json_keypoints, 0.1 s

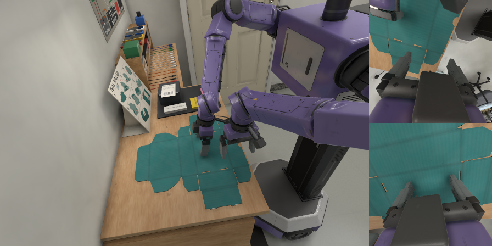R 500 39 18, 20 -1 -98, -3 -100 0, 94. L 391 169 90, 5 0 -100, -100 -5 -5, 94. Base. Camera 552 578 642, 0 -74 -67, -98 13 -15
{"right": {"points": [475.8, 40.1, 135.0, 501.8, 96.3, 17.5, 498.7, -17.6, 17.6]}, "left": {"points": [384.7, 169.1, 209.9, 334.4, 165.7, 87.0, 448.1, 171.6, 93.1]}, "base": [0.0, 0.0, 0.000]}

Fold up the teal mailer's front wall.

{"right": {"points": [477.6, 43.9, 133.8, 503.9, 100.1, 16.3, 500.6, -13.9, 16.4]}, "left": {"points": [385.4, 169.4, 209.5, 335.0, 165.9, 86.6, 448.7, 171.8, 92.7]}}
